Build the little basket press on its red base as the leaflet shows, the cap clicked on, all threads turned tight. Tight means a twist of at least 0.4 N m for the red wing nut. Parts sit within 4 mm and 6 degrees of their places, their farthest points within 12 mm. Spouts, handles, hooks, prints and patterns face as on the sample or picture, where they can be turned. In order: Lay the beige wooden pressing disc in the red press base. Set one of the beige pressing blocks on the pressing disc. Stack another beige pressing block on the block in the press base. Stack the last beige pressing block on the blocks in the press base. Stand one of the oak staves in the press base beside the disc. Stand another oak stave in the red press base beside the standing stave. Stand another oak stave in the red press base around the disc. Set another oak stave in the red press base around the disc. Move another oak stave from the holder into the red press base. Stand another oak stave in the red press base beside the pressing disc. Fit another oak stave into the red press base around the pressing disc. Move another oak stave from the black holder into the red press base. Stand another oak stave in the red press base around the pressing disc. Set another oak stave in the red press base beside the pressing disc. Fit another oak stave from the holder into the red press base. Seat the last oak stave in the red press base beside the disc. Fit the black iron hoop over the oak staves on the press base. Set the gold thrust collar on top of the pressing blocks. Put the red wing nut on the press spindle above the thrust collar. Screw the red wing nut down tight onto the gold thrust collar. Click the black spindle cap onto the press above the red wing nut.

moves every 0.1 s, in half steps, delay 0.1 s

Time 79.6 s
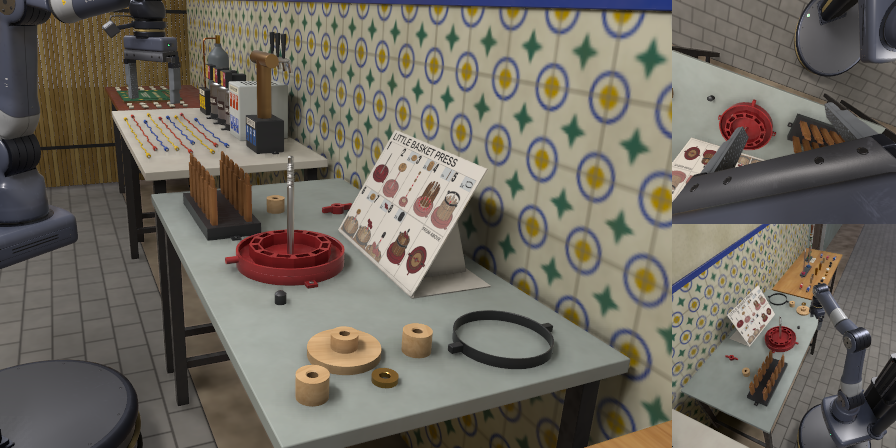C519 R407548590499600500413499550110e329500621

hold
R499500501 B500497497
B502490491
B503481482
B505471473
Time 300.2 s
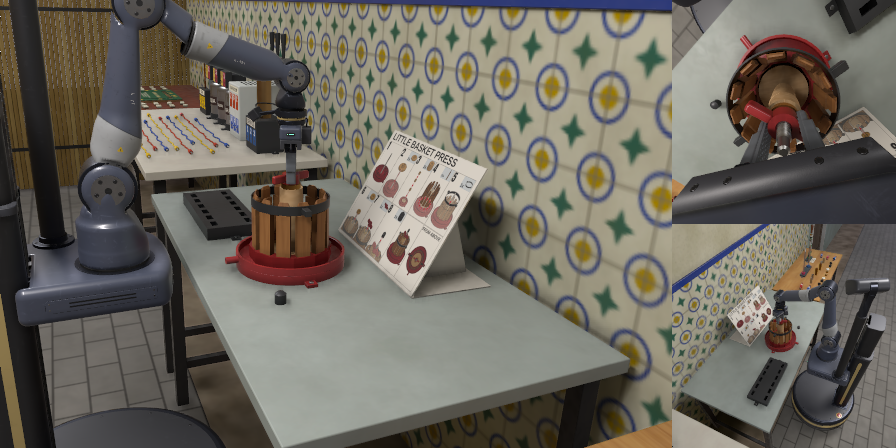C519 R481593596499600499502501600038e408498571

R503500497500518500500
R503500497
hold
hold
R503500497500512500528
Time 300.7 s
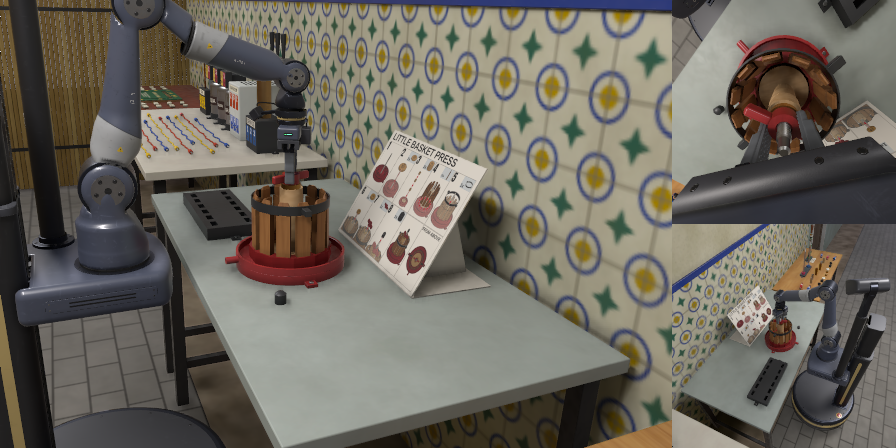C519 R480593596499600499504501600037e408498571

hold
hold
hold
hold
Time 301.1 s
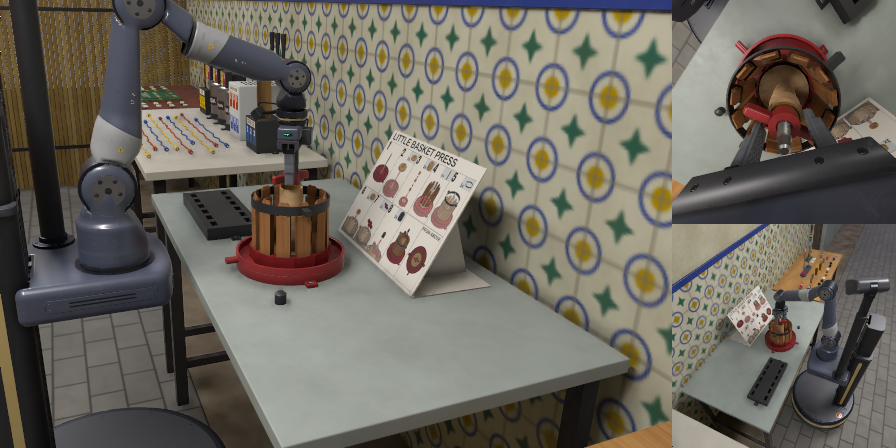C519 R481593595499600499508501600064e408498571

hold
R497490500500498500500
R496476498500490500500
R496464498500488500500
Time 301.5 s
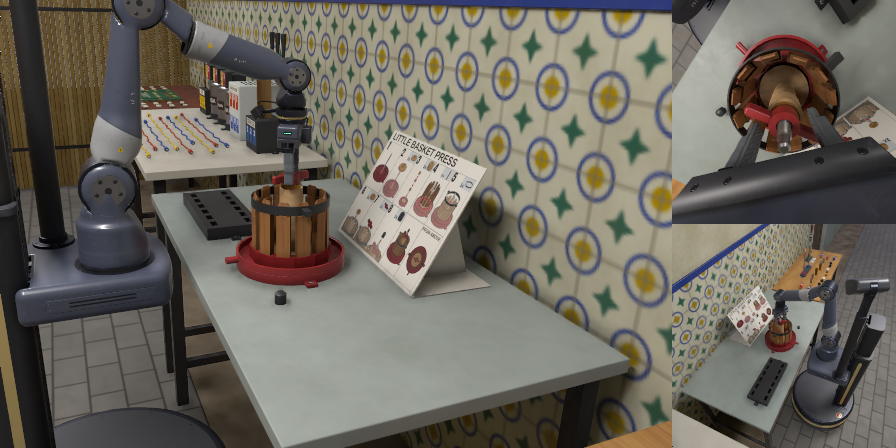C519 R481590595499600499506501600065e407498570

R492462497
R475468491500498500500
R448482477500498500500
R429498457
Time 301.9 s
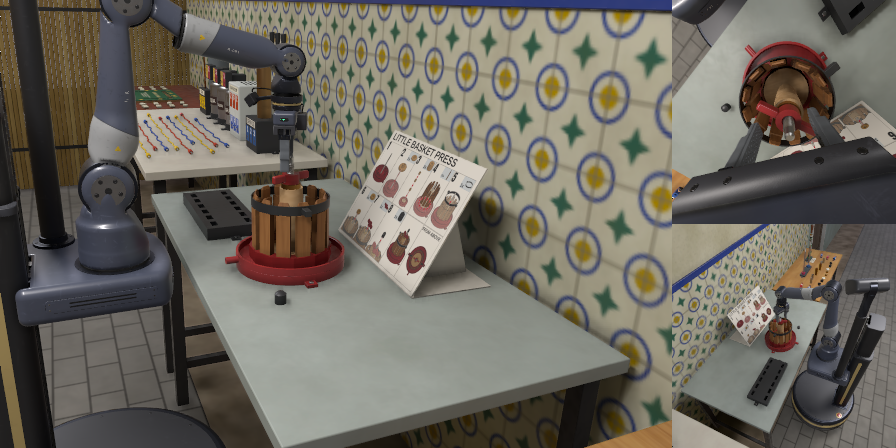C519 R475584593499600499502501600065e399496568

R429512437500502500500
R443526422500504500485
R464536413
R482544409499504501500
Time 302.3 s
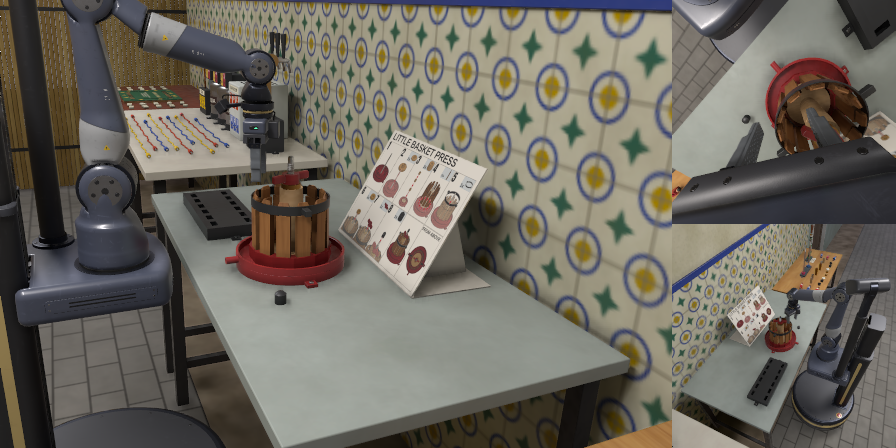C519 R462589577500600500504500600054e386496563

R498552411499506501500
R511562418500506500500
R526572431500508500500
R537580440497508500500
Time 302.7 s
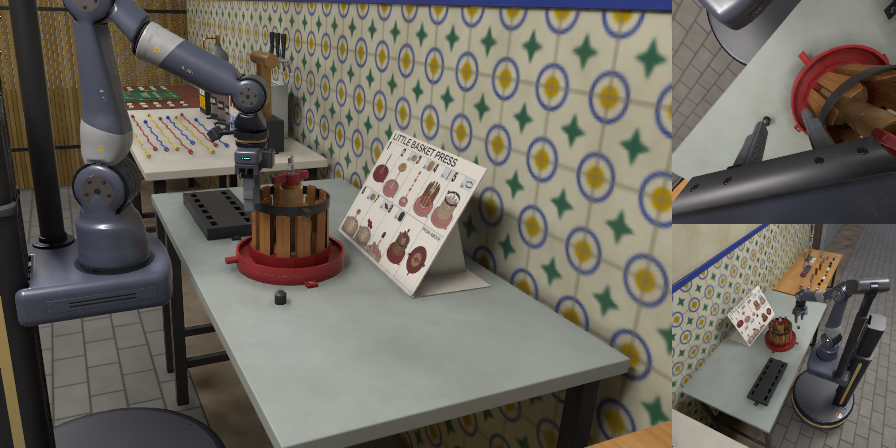C519 R464602560499600501509500600050e395496563

R545582449497508500500
R548580452499508499500
R548580452499508499500
R542576454499508499500
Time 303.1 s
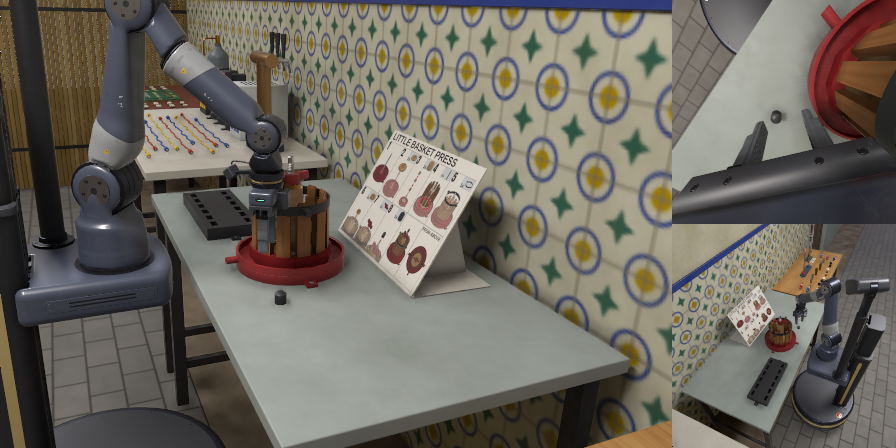C519 R474620549499600500515500599050e416500559

R533568463500508500500
R523554475500506500500
R512538489499504499500
R504520496
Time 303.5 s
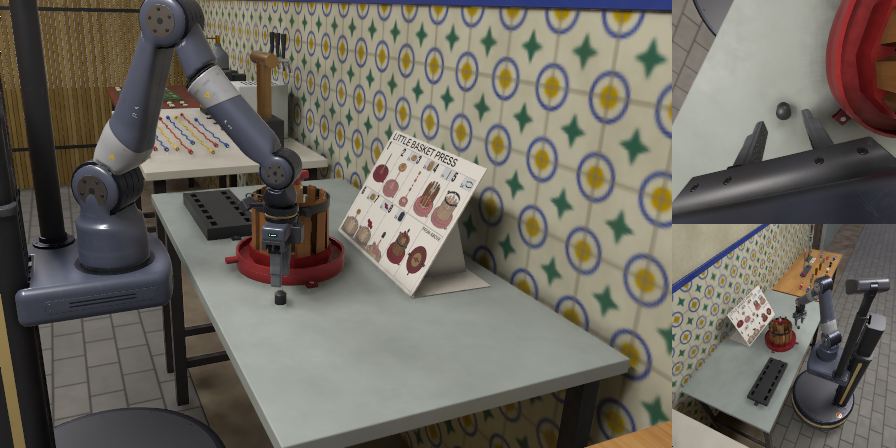C519 R479633543499600500519500598050e429506555

hold
hold
hold
R500510500
R499520501500502500500
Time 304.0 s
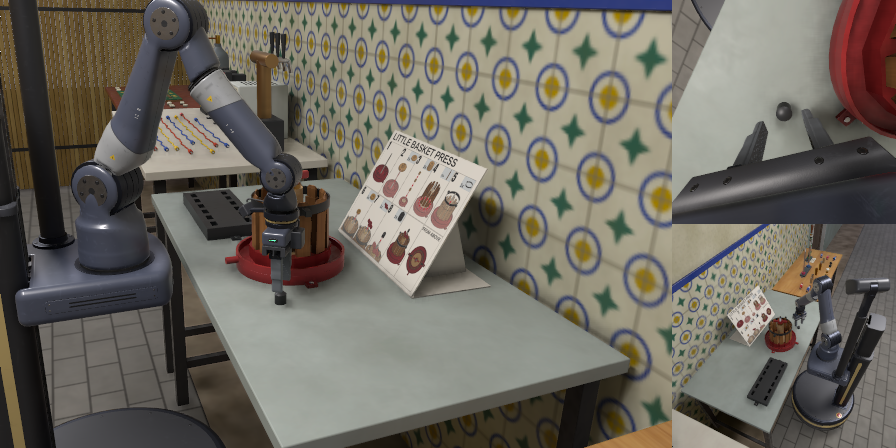C519 R479634543499600499519501598050e431507554

R499530501
R500534500501500499485
R499530499
R499518499
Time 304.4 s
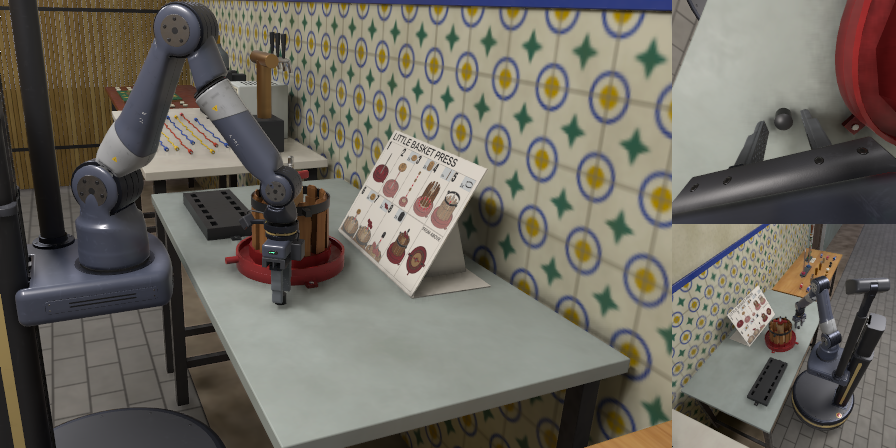C519 R479641543499600500520500598039e436510553

R499508501
hold
hold
R500498500500500500477
hold
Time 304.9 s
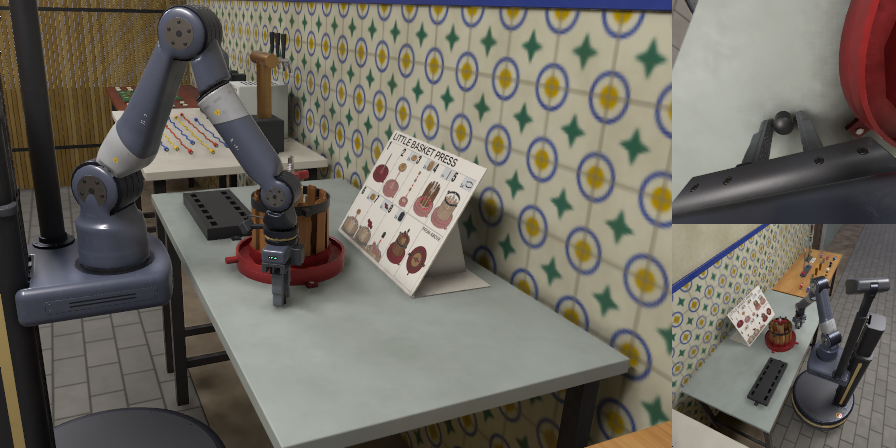C519 R479642543500600500520500598035e437510553

hold
hold
hold
hold
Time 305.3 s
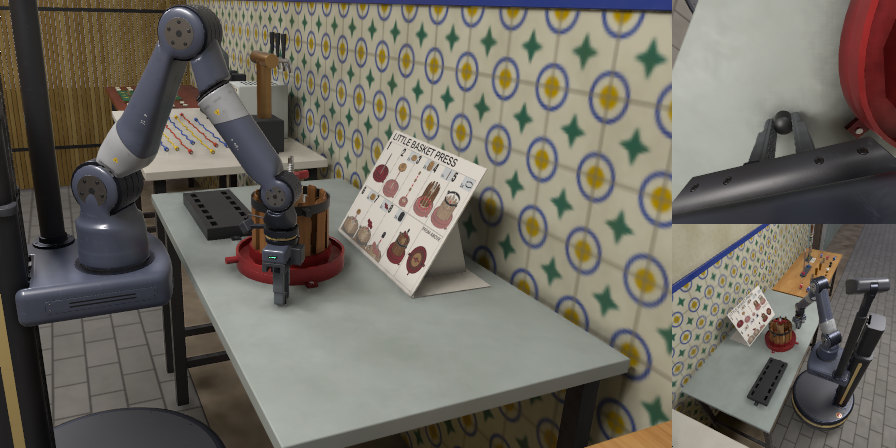C519 R479642543500600500520500598023e437510553

R499498499
R499484499
R499466501
R500442511
R498420521
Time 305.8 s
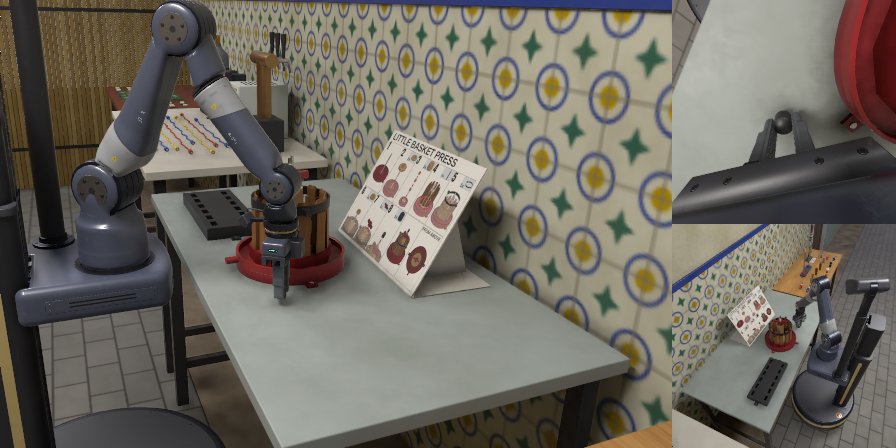C519 R479635544500600500520500598023e431507555

R496408534
R497408544
R499412551
R499412554
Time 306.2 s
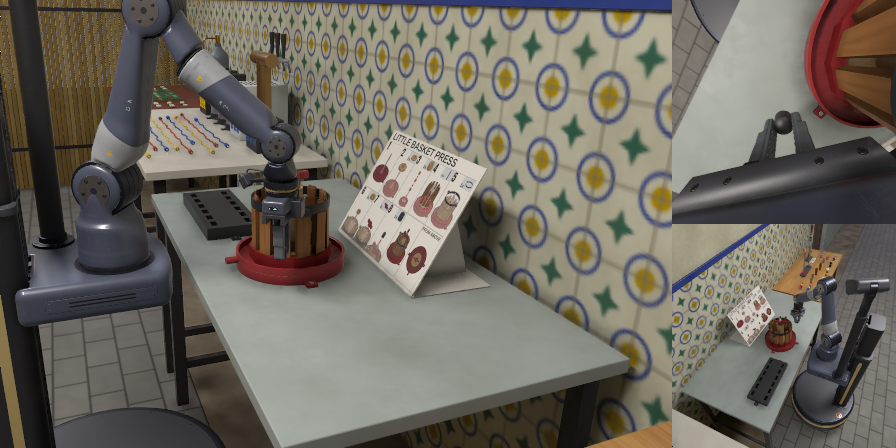C519 R478615553500600500520500598023e415500561

R497414552
R497414552
R500414555
R500416558
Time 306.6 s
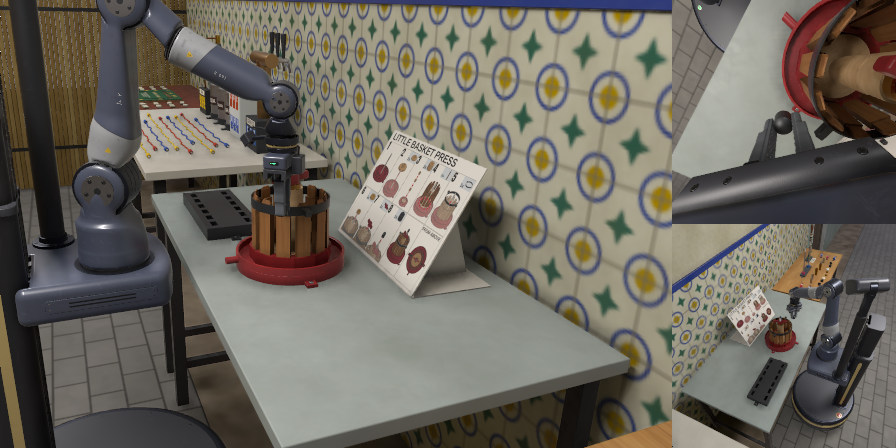C519 R478596565500600499520501598023e403497564

R500422561
R503426567
R505434575
R506446582
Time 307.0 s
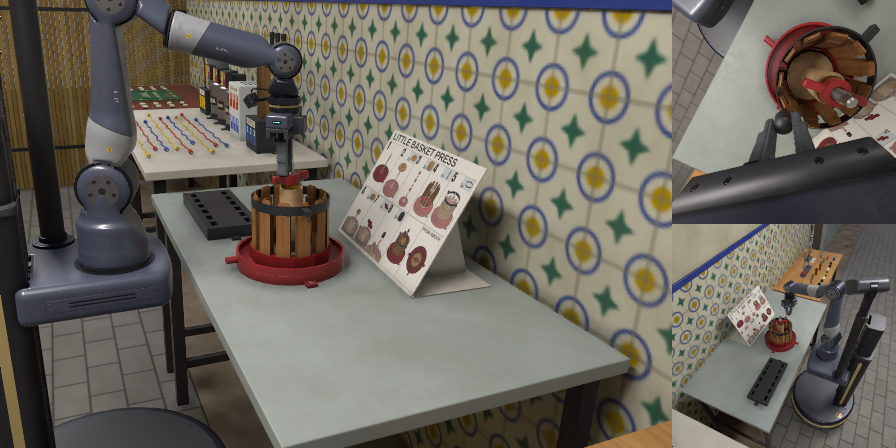C519 R479579580500600499520501598023e399496566

R508464575
R510478565
R507492545
R504502527
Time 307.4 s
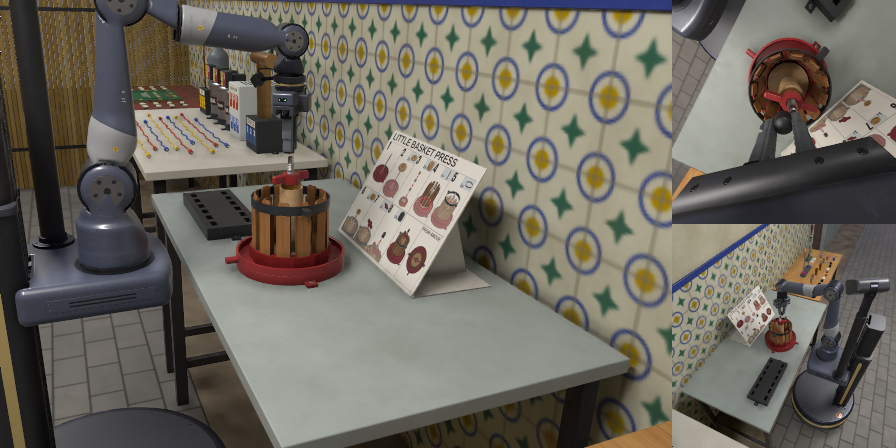C519 R481574594500600499520501598023e402497568

R503504511
hold
hold
hold
R500512497
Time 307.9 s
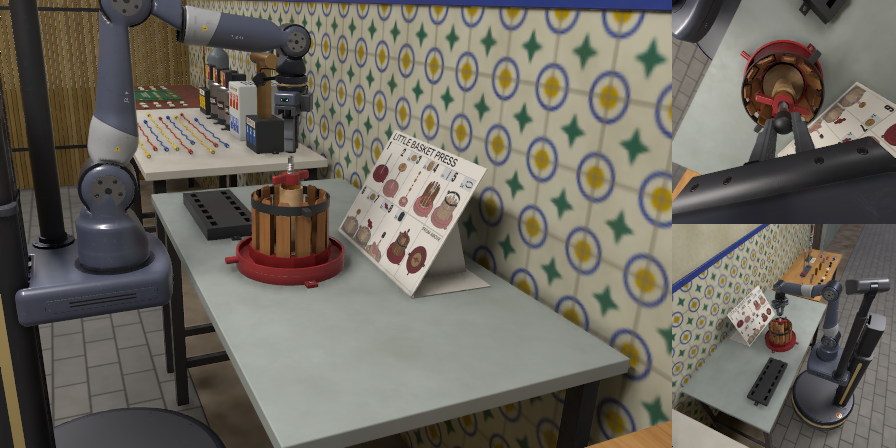C519 R481574596500600500520500598023e403497569

R503526497
R503534497
R500536497
R501540499
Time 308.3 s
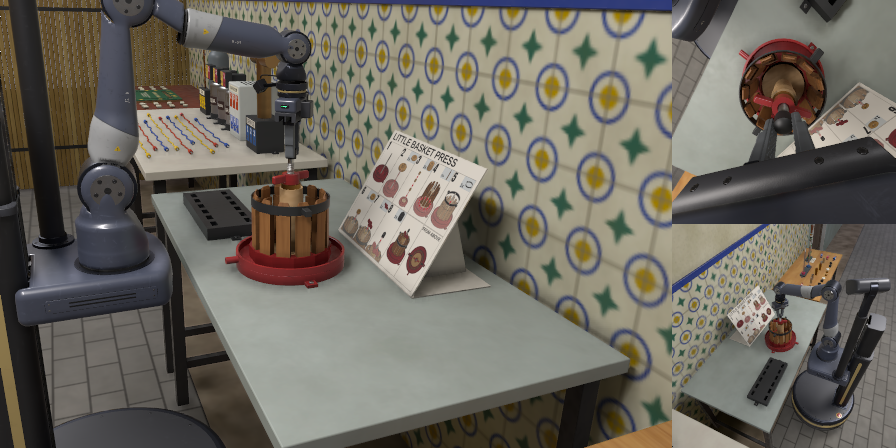C519 R481580596500600500520500598024e404497569

R500528497499500501500
R500530497
hold
R500528497499500501500
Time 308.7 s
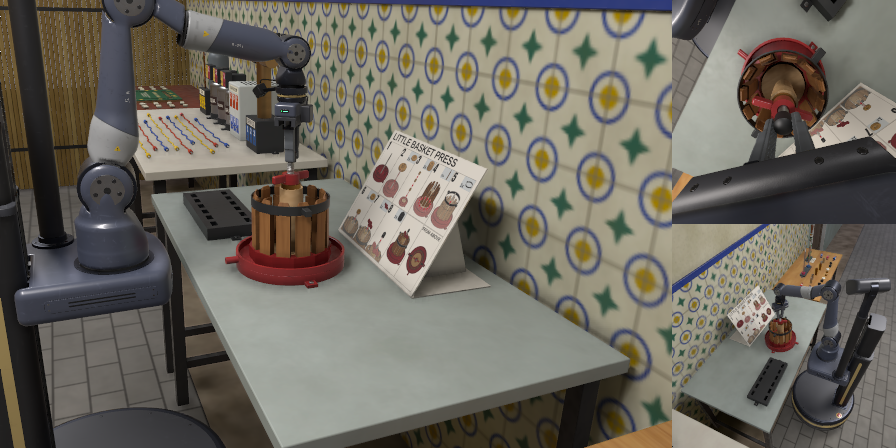C519 R481580596500600500520500598023e405497570

hold
R501524499
R501510499
R501496499
R500494497
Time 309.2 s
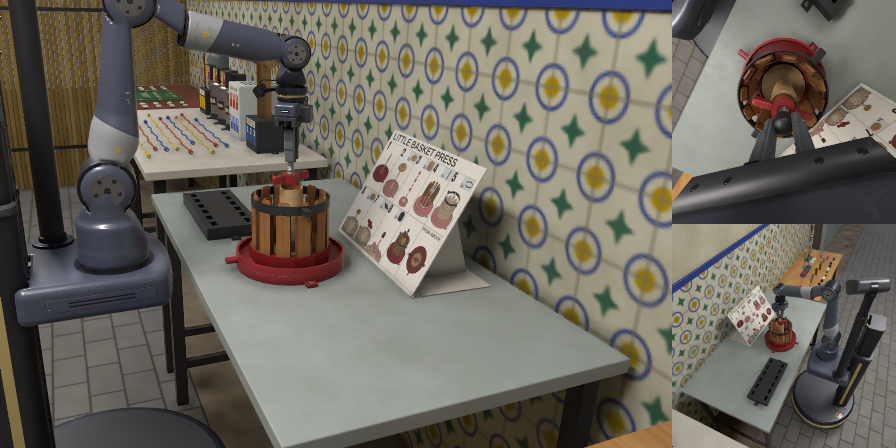C519 R481580596500600499520501598023e404497569

R500492497
hold
hold
R501492499500500500527
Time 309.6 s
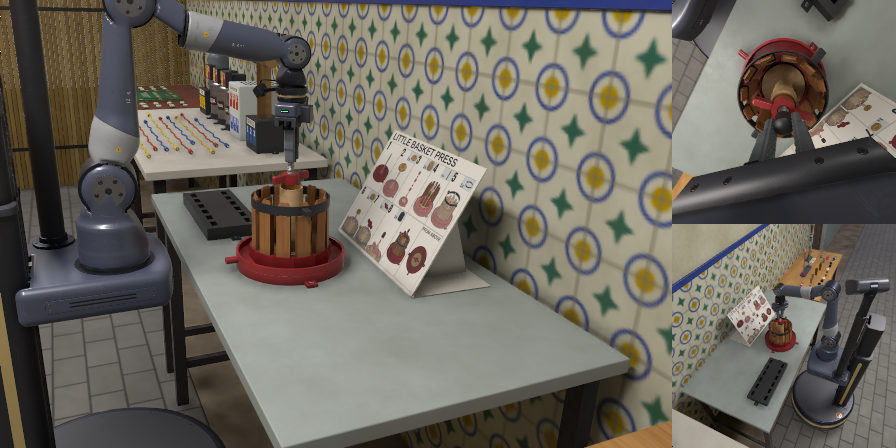C519 R481580596500600499520501598023e404497569

hold
R500496497
R499500499499500501500
R499500499
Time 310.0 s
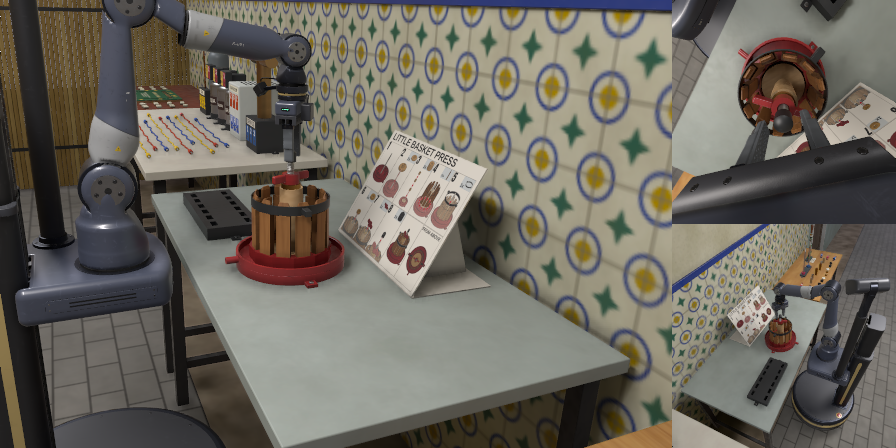C519 R481579595500600499520501598050e404497569

hold
R499494499
R499482499
R494470497
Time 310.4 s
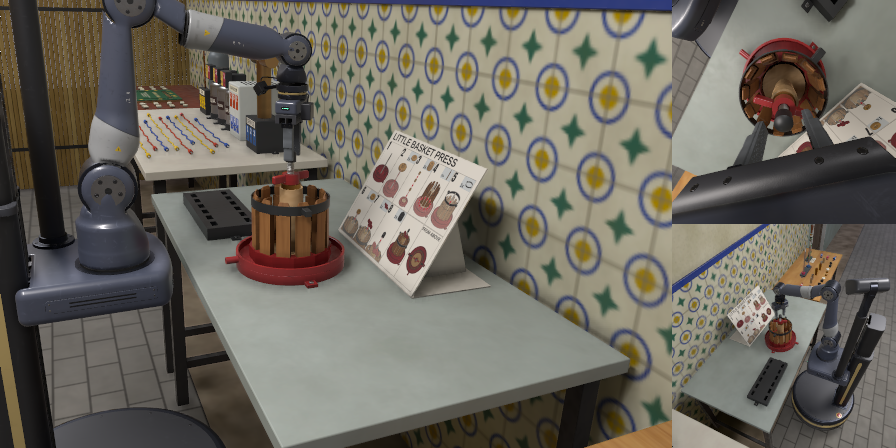C519 R481578595499600499520501598050e404497569

R485464493
R462460483
R433456470
R415454462
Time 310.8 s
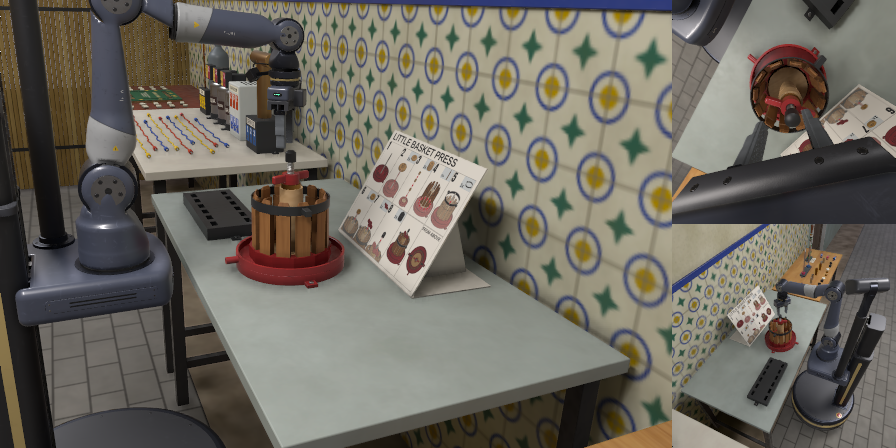C519 R473569592500600499520501598050e394496566

R409454460
R413458464
R423462468
R443472475
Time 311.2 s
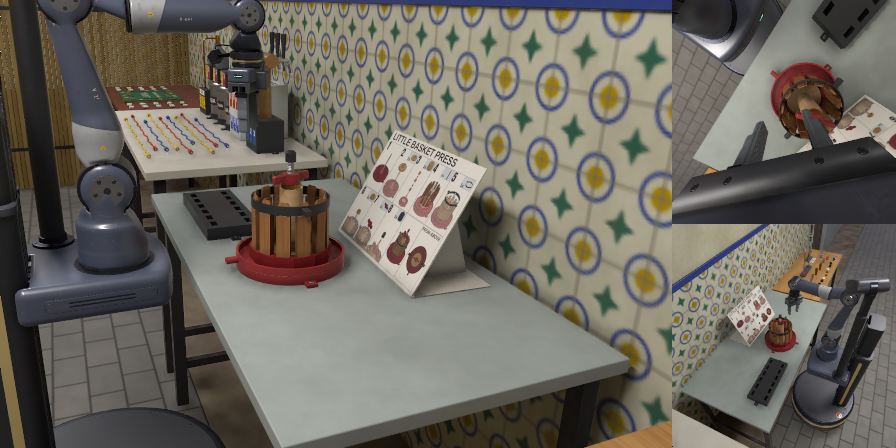C519 R455560584500600499520501598050e374497559

R464482482
R480490491
hold
hold
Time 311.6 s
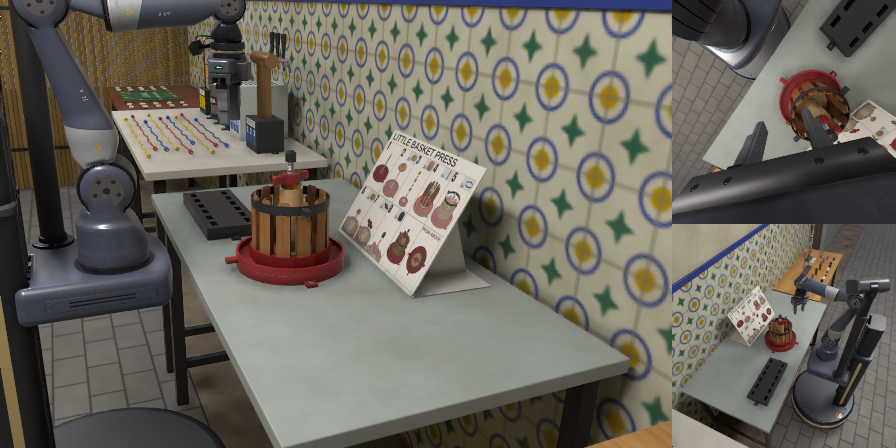C519 R449557582500600499520501598050e368498558

hold
hold
hold
hold
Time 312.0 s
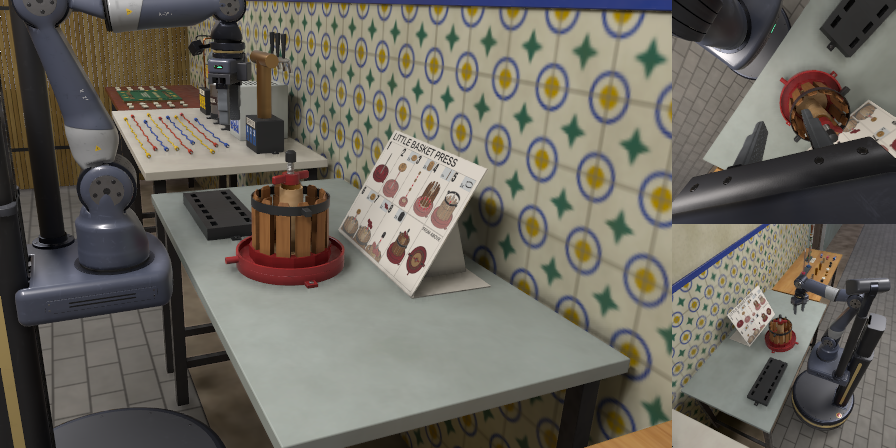C519 R449557582499600499520501598050e368498558

hold
hold
hold
hold
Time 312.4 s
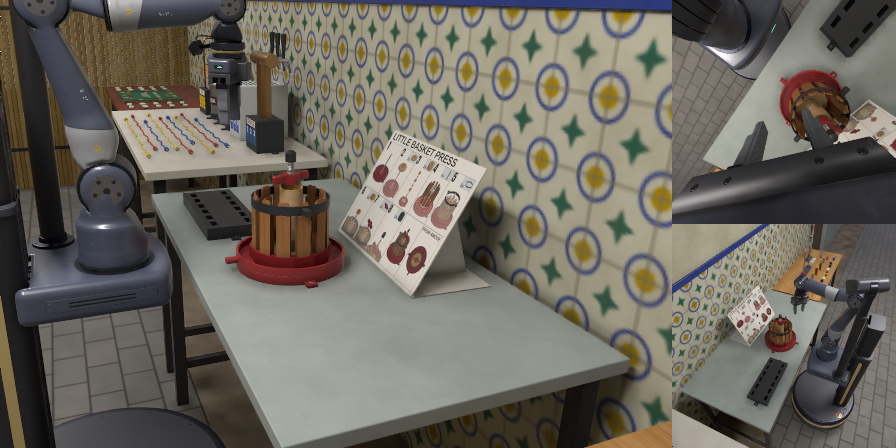C519 R449557582499600499520501598050e368498558

done
